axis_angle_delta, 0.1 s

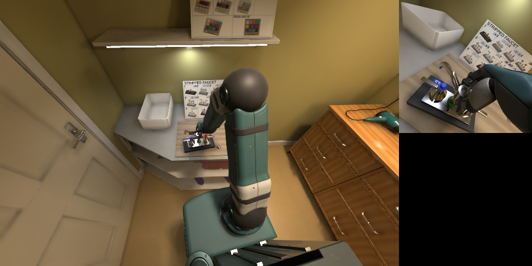R 532 50 133, -1 14 -99, 99 -12 -3, 22, tips 15 27 124, 25 64 126, 6 65 125. Base. Head -12 52. Camera 14 157 821, 61 -13 -78, -21 -98 0

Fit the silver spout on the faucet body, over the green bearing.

position: -0.1 0.1 -0.2; rotation: 0.61 -0.63 -0.49 2.1; gripper: 0.7; thumb: 0.4 3.0 -1.2; index: -0.4 -1.9 -0.7; middle: 0.0 -1.4 -0.6
base: 0.0 0.0 0.0
